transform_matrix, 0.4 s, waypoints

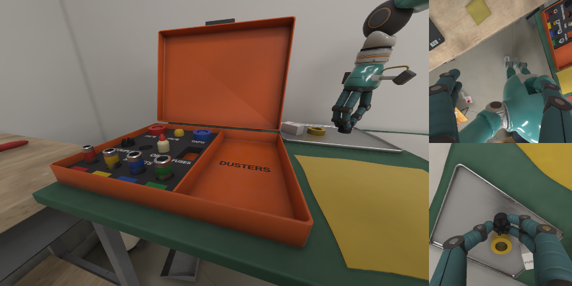R 209 -621 966, 0 -1 -100, 40 92 -1, 21, tips 0 -19 145, 12 19 146, -12 19 146. L 290 233 1353, 0 0 -100, 0 -100 0, 126, tips 0 75 145, 12 -74 147, -12 -74 147. Base. Head -43 23. Camera 176 -63 1072, 67 -63 -39, -68 -73 0
right matrix: -0.916 0.402 0.001 0.209 0.402 0.915 -0.010 -0.621 -0.005 -0.009 -1.000 0.966; gripper: 0.021; thumb: 0.000 -0.019 0.145; index: 0.012 0.019 0.146; middle: -0.012 0.019 0.146
left matrix: 1.000 0.001 -0.001 0.290 0.001 -1.000 0.001 0.233 -0.001 -0.001 -1.000 1.353; gripper: 0.126; thumb: 0.000 0.075 0.145; index: 0.012 -0.074 0.147; middle: -0.012 -0.074 0.147
base: 0.000 0.000 0.000
head: -0.750 0.400

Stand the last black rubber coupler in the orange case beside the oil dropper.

right matrix: -0.955 0.295 -0.002 0.209 0.295 0.955 -0.007 -0.580 0.000 -0.007 -1.000 1.018; gripper: 0.006; thumb: 0.000 -0.005 0.140; index: 0.012 0.007 0.143; middle: -0.012 0.008 0.143
left matrix: 1.000 0.001 -0.001 0.290 0.001 -1.000 0.001 0.234 -0.001 -0.001 -1.000 1.352
